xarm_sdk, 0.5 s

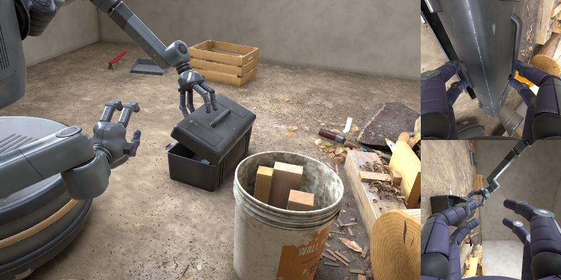R 422 121 397, -18 98 0, 0 0 100, 52, tips 22 -36 176, 22 35 176, -22 35 176, -22 -36 176. L 470 616 227, 54 -32 -78, 74 -25 62, 86, tips 22 52 176, 22 -54 176, -22 -53 176, -22 52 176. Camera 871 -640 814, -24 85 -47, 95 30 4
right.set_servo_cartesian([421.8, 121.4, 396.8, 90.1, -0.2, -169.7])
right.set_gripper_position(291)
right.move_thumb(22.3, -35.8, 175.8)
right.move_index(22.1, 35.2, 175.8)
right.move_middle(-22.1, 35.3, 175.8)
right.move_ring(-22.1, -36.0, 175.9)
left.set_servo_cartesian([470.3, 616.1, 226.5, 141.6, 5.6, 66.7])
left.set_gripper_position(486)
left.move_thumb(22.3, 52.1, 175.7)
left.move_index(22.1, -53.5, 176.1)
left.move_middle(-22.1, -53.2, 176.0)
left.move_ring(-22.1, 51.7, 176.2)

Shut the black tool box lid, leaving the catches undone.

right.set_servo_cartesian([421.8, 121.2, 396.9, 90.0, -0.1, -169.8])
right.move_thumb(22.3, -36.0, 175.9)
right.move_index(22.1, 34.7, 175.6)
right.move_middle(-22.1, 35.2, 175.7)
right.move_ring(-22.1, -35.7, 175.8)
left.set_servo_cartesian([443.5, 614.8, 180.9, 139.3, 0.0, 63.7])
left.set_gripper_position(480)
left.move_thumb(22.6, 52.3, 175.7)
left.move_index(22.1, -51.8, 176.4)
left.move_middle(-22.1, -53.3, 176.0)
left.move_ring(-22.1, 52.7, 176.2)
